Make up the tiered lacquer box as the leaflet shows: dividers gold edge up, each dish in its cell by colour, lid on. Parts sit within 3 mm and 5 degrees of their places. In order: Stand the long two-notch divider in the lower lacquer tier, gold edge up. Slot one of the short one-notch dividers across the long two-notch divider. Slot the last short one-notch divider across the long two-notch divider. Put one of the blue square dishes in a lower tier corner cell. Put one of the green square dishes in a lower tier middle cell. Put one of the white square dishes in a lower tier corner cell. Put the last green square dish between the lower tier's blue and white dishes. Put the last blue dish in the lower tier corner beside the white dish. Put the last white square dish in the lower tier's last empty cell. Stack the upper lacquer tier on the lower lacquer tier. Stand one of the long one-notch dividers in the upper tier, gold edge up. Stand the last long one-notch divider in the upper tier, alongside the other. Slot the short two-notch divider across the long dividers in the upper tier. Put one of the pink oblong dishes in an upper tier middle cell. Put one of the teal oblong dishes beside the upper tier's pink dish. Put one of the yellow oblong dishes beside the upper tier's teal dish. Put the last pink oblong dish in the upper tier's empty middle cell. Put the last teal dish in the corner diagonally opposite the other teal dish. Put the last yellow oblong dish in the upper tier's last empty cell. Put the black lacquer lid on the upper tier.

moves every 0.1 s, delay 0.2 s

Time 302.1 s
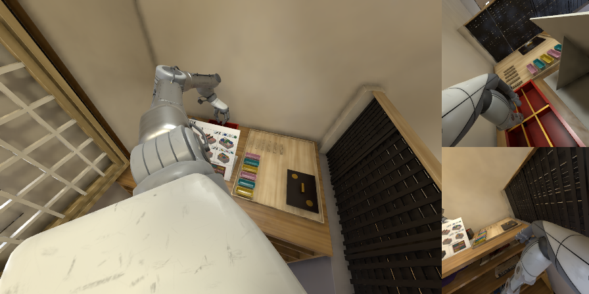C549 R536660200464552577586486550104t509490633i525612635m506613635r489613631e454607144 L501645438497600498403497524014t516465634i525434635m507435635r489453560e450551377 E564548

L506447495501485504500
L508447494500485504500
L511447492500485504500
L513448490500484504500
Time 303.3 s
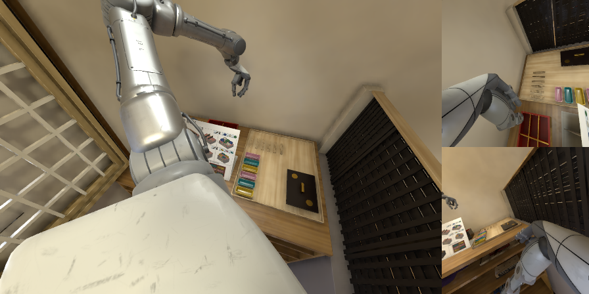C549 R536660201464552577586486550104t509490633i525612635m506613635r489613631e453607145 L525595420480597491411478459014t516465634i525434635m507435635r489453560e446514367 E564548

L513504490500496500500
hold
hold
hold
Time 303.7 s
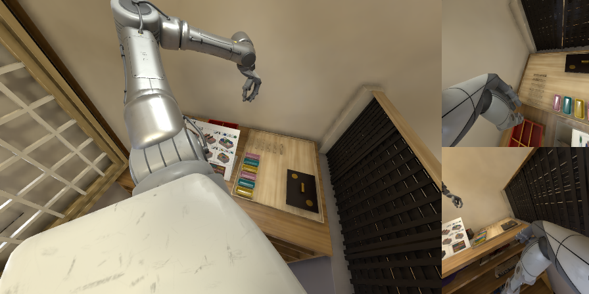C549 R536660201464552577586486550104t509490633i525612635m506613635r489613631e453607144 L533597415479597488416476451014t516465634i525434635m507435635r489453560e446521370 E564548

hold
hold
hold
hold
hold
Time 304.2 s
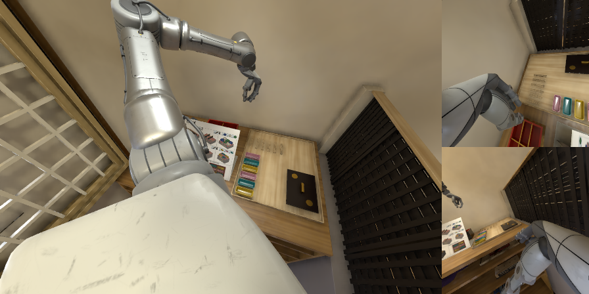C549 R536660201464552577586486550104t509490633i525612635m506613635r489613631e454607144 L533597415479597488416476452014t516465634i525434635m507435635r489453560e446521370 E564548

B503497499
B512490494
L502499498 B524480488
B533471484
B536468483
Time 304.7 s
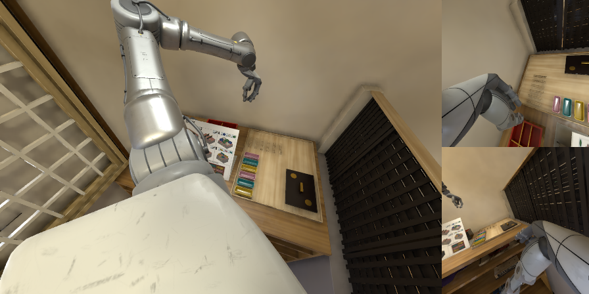C549 R537660200464553577586485550104t509490633i525612635m506613635r489613631e458607143 L534597414480597488416477452014t516465634i525434635m507435635r489453560e452520369 E564548

B535469483
B528475486
B517485492
hold
